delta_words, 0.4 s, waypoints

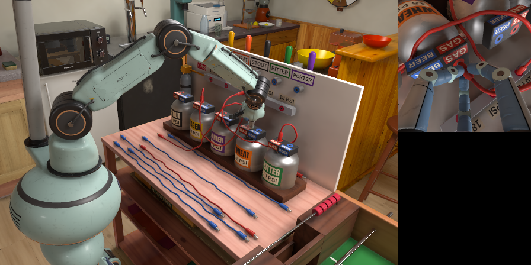R 226 608 1248, 6 77 63, 6 -64 77, 10, tips 0 -10 144, 13 6 145, -13 7 144. Base. Camera 844, 1 47 88, 100 -3 0

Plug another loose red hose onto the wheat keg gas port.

R down 4 away 1 tipnear 1 close 10t500511493i470488478m527487480 B500500500
